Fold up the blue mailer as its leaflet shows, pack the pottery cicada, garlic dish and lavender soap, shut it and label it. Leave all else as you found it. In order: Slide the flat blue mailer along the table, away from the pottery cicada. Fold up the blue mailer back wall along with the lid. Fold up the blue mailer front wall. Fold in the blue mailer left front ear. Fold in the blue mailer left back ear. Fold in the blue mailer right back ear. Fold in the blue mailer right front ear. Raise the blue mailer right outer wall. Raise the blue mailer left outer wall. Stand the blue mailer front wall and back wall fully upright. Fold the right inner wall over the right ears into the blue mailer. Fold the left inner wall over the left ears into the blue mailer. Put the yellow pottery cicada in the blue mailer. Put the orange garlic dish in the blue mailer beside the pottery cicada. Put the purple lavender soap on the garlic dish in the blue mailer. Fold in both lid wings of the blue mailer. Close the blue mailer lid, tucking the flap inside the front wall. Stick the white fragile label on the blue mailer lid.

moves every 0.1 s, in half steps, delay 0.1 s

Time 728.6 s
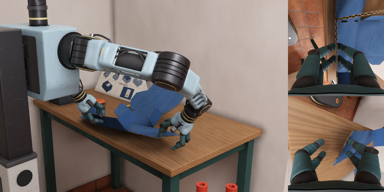C516 R528636565457579543433440544056t519464631i519536631m481536631r481464631e520552485 L453632615553581526556444561000t519507630i519495630m481496630r481508630e384566660

R530510470522532546500 L490466508
R514514488532516540500 L496484502494500494500
R490512518
R466508544
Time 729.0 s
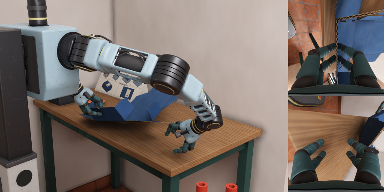C516 R532637562448562559460422547056t519464631i519536631m481536631r481464631e519554485 L452627616557579520553445565000t519507630i519495630m481496630r481508630e374562662

R450504556504502502500
R452502550 L498508498502500500500
R470500530 L502524492508500504500
L508538488512500510500
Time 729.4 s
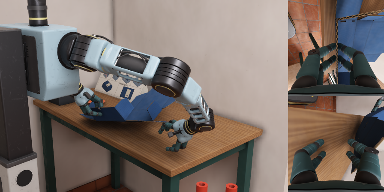C516 R525638571448559562462419545056t519464631i519536631m481536631r481464631e520557488 L452627616557579521553445564000t519507630i519495630m481496630r481508630e374562662

L510546486516500512500
L512548486518500514500
L510548486518500516500
R486484512494500494500 L508548488518500516500
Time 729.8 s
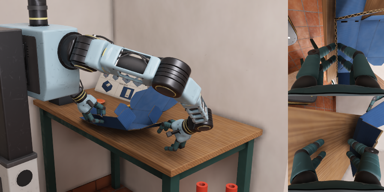C516 R525638572448559562462419545056t519464631i519536631m481536631r481464631e520557488 L454635614551581528557443559000t519507630i519495630m481496630r481509630e383567660

R468460534484500486500 L508548488518500516500e564524470
R450442556476500480500 L508538490516500512500
R440436570472500476500i500501500e512464514 L504522492510500508500
R432446578472500476500
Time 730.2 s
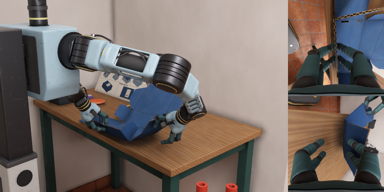C516 R520632577453568555456427552055t519464631i519535631m481536631r481464631e520554487 L456643613544582536562443554000t519507630i519494630m481496630r481509630e394571655

R428464584474500478500i500502500
R426484586476500480500 L498500500
R424504588478500480500 L498500500
R424518586476500478500
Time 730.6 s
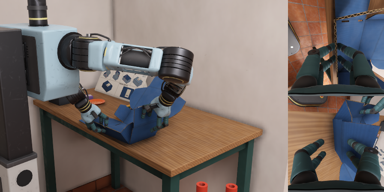C516 R508627591462582544447442562055t519464631i519535631m481536631r481464631e524550496 L456644612543582537562443553000t519507630i519495630m481496630r481509630e396572654

R426530584472500476500
R438528570476502478500i500503501
R462518542484502484500
R498498498500502498500
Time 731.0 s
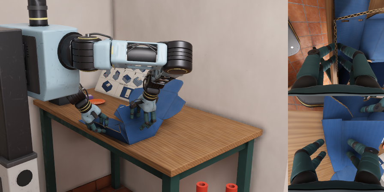C516 R497632604473591531441459569055t519464631i519535631m481536631r481464631e528548518 L456644613543582538563443553000t519507630i519495630m481496630r481509630e396572654

R538478450518502514500
R570470412530502524500
R588474390534500528500i500504500
R594492384534500528500
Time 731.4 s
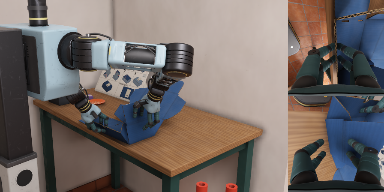C516 R503629597466586539444449565056t519464631i519537632m481536631r481464631e527549509 L456644613543582537562443553000t519507630i519495630m481496630r481509630e396572654

R594514386534500528500i500501500
R594522388534502530500i500499499
R594516388536502530500 Lm500534473
R578502408530502524500i500498500
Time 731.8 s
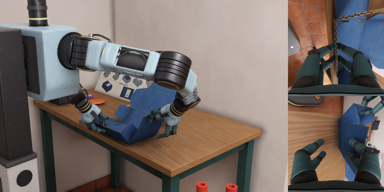C516 R519630578452570554455428553057t519464631i519538631m481536631r481464631e521552489 L456644612543582537563443553000t519507630i519495630m481496630r481509630e396572654

R548496442520502512500
R520496476510500504500
hold
hold
